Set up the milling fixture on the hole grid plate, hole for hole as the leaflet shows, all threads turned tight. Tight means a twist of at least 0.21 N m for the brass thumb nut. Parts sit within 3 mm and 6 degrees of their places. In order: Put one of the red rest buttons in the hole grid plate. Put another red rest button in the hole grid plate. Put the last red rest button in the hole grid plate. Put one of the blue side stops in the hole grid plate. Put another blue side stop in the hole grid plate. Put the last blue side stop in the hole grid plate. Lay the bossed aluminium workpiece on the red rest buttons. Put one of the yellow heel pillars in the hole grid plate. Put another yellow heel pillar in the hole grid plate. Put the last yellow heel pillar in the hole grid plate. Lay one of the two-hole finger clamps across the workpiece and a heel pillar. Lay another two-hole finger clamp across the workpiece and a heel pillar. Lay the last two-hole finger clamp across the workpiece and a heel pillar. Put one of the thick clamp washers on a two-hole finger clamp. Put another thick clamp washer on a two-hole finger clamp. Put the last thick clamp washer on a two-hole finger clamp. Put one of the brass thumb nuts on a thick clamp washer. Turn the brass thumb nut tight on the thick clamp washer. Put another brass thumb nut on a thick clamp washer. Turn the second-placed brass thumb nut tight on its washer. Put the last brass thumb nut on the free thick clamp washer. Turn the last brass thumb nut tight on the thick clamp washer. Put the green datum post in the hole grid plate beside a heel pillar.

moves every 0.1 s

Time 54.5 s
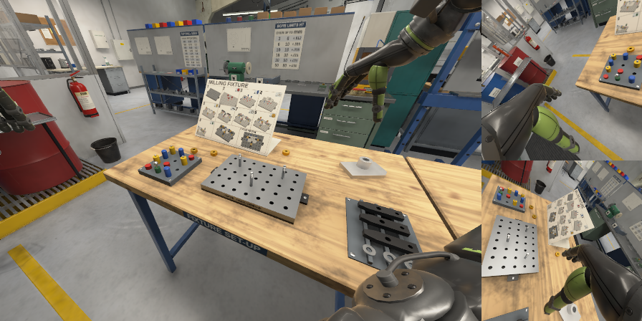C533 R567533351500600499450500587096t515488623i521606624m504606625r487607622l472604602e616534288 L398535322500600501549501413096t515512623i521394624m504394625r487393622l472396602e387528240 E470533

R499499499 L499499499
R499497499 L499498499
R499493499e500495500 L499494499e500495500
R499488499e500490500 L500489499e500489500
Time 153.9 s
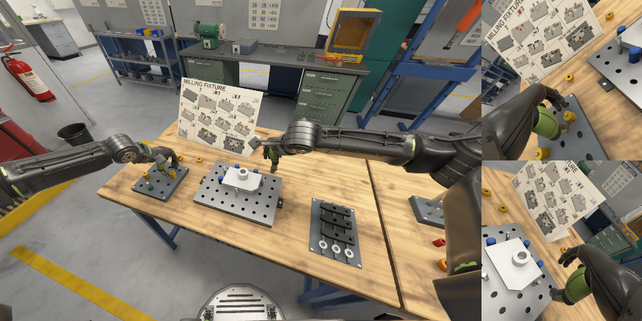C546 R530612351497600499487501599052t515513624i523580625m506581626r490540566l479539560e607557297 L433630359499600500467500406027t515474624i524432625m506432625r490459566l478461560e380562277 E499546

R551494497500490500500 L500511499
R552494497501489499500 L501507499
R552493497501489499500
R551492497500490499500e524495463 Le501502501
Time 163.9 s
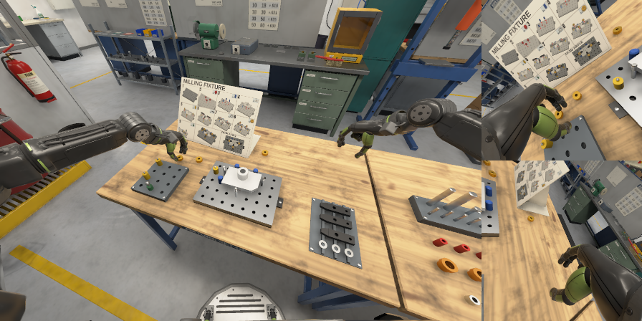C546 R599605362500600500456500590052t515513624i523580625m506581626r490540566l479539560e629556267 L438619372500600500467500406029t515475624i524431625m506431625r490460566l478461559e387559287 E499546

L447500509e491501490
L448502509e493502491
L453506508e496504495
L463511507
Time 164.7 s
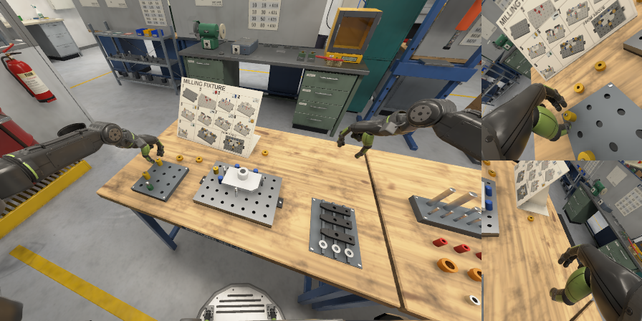C546 R599605362500600500456500590052t515513624i523580625m506581626r490540566l479539560e629556267 L412630377500600500467500406029t515475624i524431625m506431625r490460566l478461559e384564283 E499546

L500513499
L500509499
L500504499
hold
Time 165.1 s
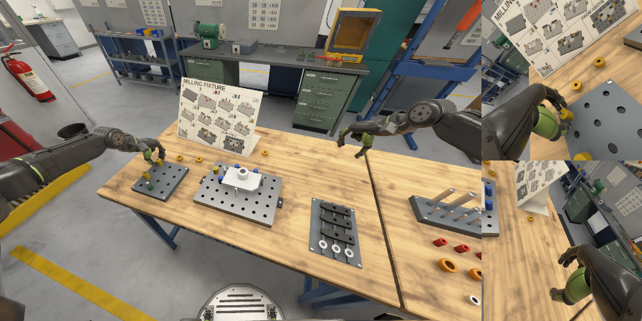C546 R599605362500600500456500590052t515513624i523580625m506581626r490540566l479539560e629556267 L412633377500600500467500406029t515475624i524431625m506431625r490460566l478461559e385566283 E499546

hold
L500499499
hold
hold
hold
R499499499 L501499499
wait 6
Lt500496500i500505500m500505500
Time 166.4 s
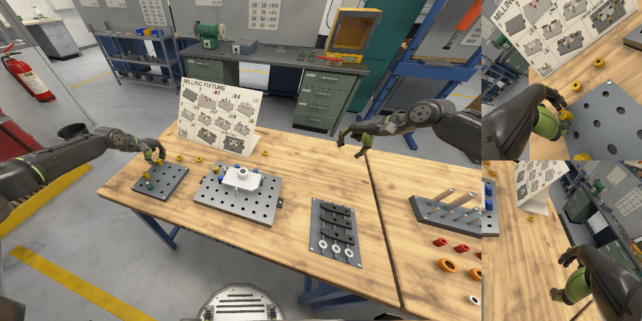C546 R599605362500600500456500590052t515513624i523580625m506581626r490540566l479539560e629556267 L413634377500600500467500406029t515475624i524431625m506431625r490460566l478461559e385566284 E499546

hold
Li500505500
Lt500497500i500505500m500505500
Lt500497500i500505500
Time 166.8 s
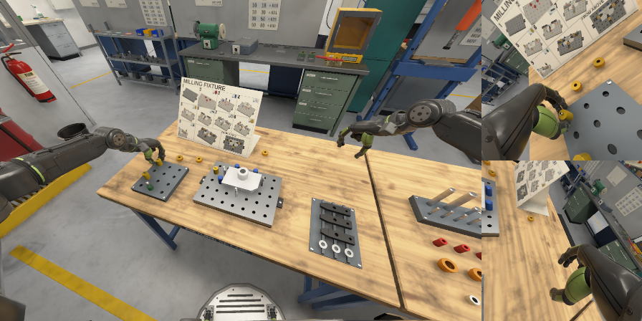C546 R599605362500600500456500590052t515513624i523580625m506581626r490540566l479539560e629556267 L413634377500600500467500406019t515471624i524437625m506437625r490460566l478461559e385566284 E499546

Lt500497500i500505500m500505500
Li500502499m500501499
Lt501490497i499504498m500504498r500500498l501500499
Lt502482494i498507497m499507496r500500497l501500497
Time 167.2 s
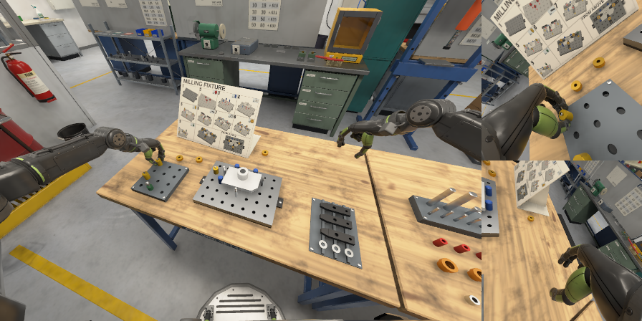C546 R599605362500600500456500590052t515513624i523580625m506581626r490540566l479539560e629556267 L413634377500600500467500406015t515470624i524439625m506439625r490460565l479461559e385566284 E499546

Lt502480493i498509497m499508496
L500496499i498510497m499509496r500500497
L500491499r500500497l501500498
L502483498t501483495l501499498
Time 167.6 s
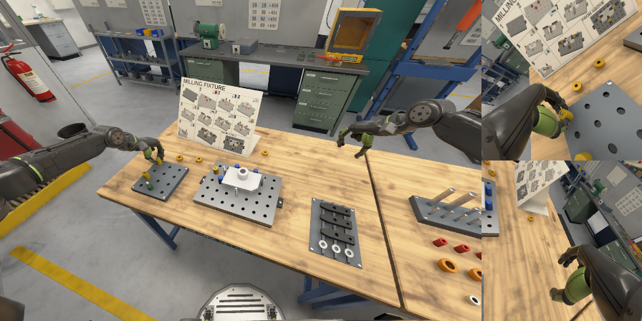C546 R599605362500600500456500590052t515513624i523580625m506581626r490540566l479539560e629556267 L413631377500600500467500406014t516468624i523439625m505440625r490460561l479461555e385566283 E499546

L504475498r500500497l500499498
R499498498 L513471496500501499500l500500498
L526472492500502499500r500499497l500500498e499485500
R500499499 L536476489500502500500
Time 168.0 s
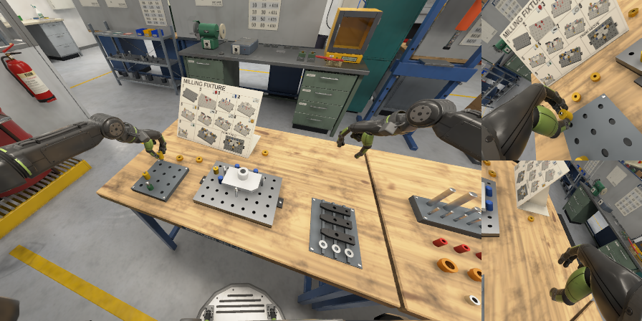C546 R599605362500600500456500590052t515513624i523580625m506581626r490540566l479539560e629556267 L421620375500600501465501406014t515468624i523439625m505440624r491460558l479460553e383561282 E499546

L544481487500502500500
L548487486499503500500t501482494r499499499l500499499
L550491486
L551493486500502500500
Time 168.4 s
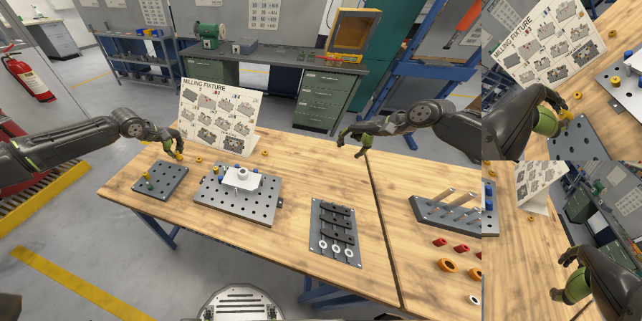C546 R599605362500600500456500590052t515513624i523580625m506581626r490540566l479539560e629556267 L442615369500600500462500408014t515468624i523439625m505440624r490459557l479459552e385558285 E499546

L551493485500503500500r500499499l500499499e514495517
L551493485500504500500e517494518
L551494485500504500500e519496519
L551494485500503500500e523497521
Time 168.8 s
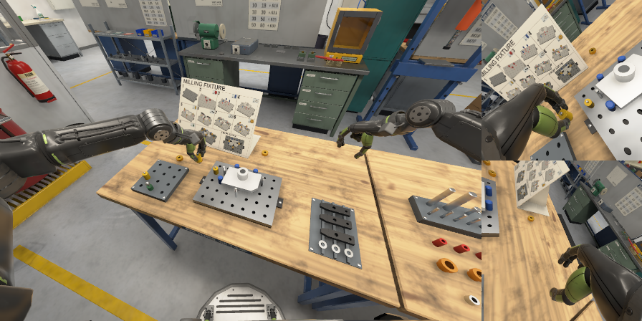C546 R599606362500600500456500590052t515513624i523580625m506581626r490540566l479539560e629556267 L465613363500600500457500410014t515468624i523439625m505440624r490458556l478458551e392556293 E499546

L551493486500503500500e525497521
L551494485500504500500e526498520
L550494485500504499500e529499520
L550494485500503499500e533496520
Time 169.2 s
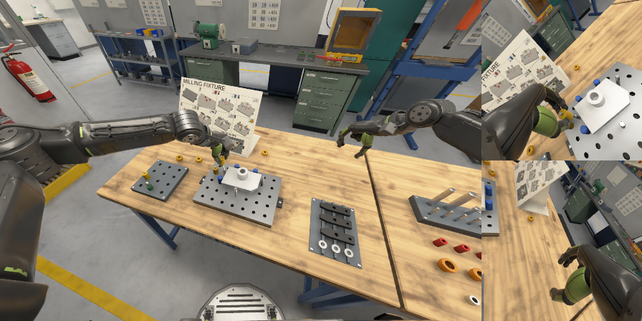C546 R599605362500600500456500590052t515513624i523580625m506581626r490540566l479539560e629556267 L488611356500600500452500412014t515468624i523439625m505440624r490458556l478458551e404555302 E499546

L550494485500503500500e537497520
L550494485500503500500e538499518
L551494485501503500500e540497516
L550498485501503500500
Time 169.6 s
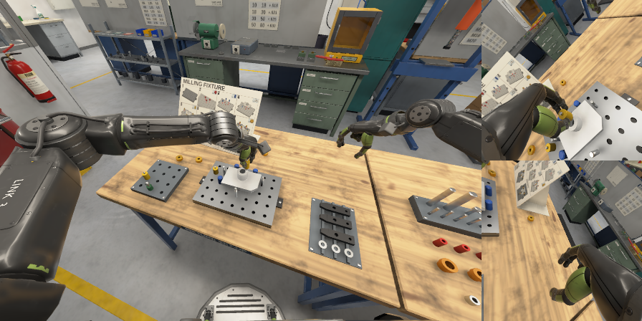C546 R599605362500600500456500590052t515513624i523580625m506581626r490540566l479539560e629556267 L511609350500600500448500415014t515468624i523439625m505440624r490458556l478458551e420553309 E499546

L548501486500503499500t500482494r500499500
L544508487500503499500
L539516488501502500500
L529523490501502500500e531512504
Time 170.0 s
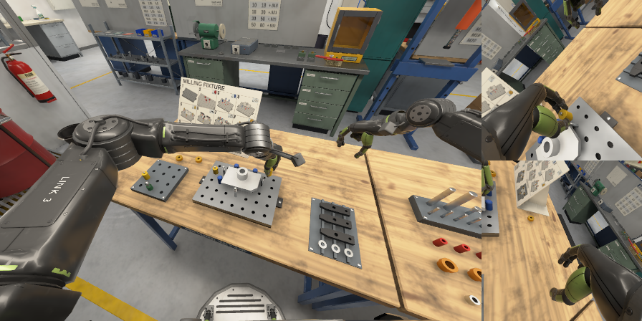C546 R599605362500600500456500590052t515513624i523580625m506581626r490540566l479539560e628556267 L530614345500600500445500416014t514468624i523439625m505440625r490457556l478458551e438556313 E499546

Re499498503 L517528494
L507527496500501499500
L501519498
L498514499
